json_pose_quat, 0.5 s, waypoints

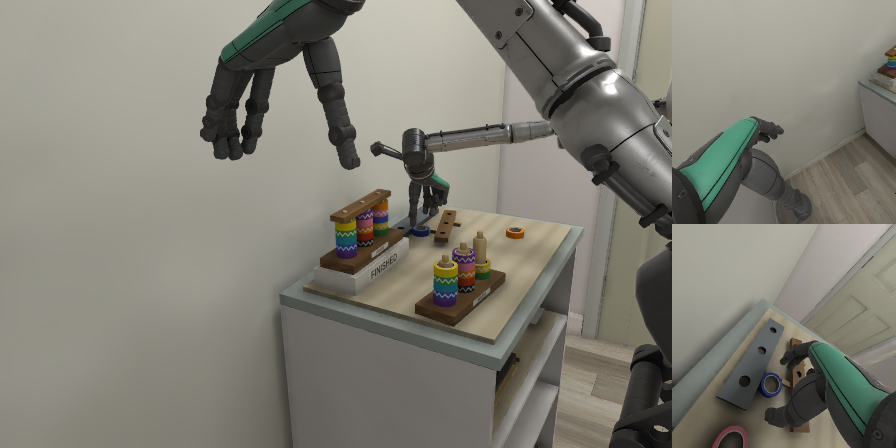R 643 -336 64, 9 1 -100, -3 -100 -1, 68, tips 15 5 125, 24 89 125, 6 88 125, -10 40 66, -22 39 60. L 406 437 422, 0 0 -100, -100 0 0, 96, tips 15 12 123, 21 -106 124, 4 -106 125, -13 -107 122, -28 -104 102. Base. Camera 105 811 532, 53 -77 -36, -83 -55 -5
{"right": {"position": [0.643, -0.336, 0.064], "rotation": [0.003, -0.999, 0.014, -0.044], "gripper": 0.068, "thumb": [0.015, 0.005, 0.125], "index": [0.024, 0.089, 0.125], "middle": [0.006, 0.088, 0.125], "ring": [-0.010, 0.040, 0.066], "little": [-0.022, 0.039, 0.060]}, "left": {"position": [0.406, 0.437, 0.422], "rotation": [0.000, -0.707, 0.707, -0.001], "gripper": 0.096, "thumb": [0.015, 0.012, 0.123], "index": [0.021, -0.106, 0.124], "middle": [0.004, -0.106, 0.125], "ring": [-0.013, -0.107, 0.122], "little": [-0.028, -0.104, 0.102]}, "base": [0.000, 0.000, 0.000]}

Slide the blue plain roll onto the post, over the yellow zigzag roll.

{"right": {"position": [0.651, -0.342, 0.062], "rotation": [0.001, -0.999, 0.015, -0.049], "ring": [-0.010, 0.041, 0.066], "little": [-0.021, 0.039, 0.060]}}
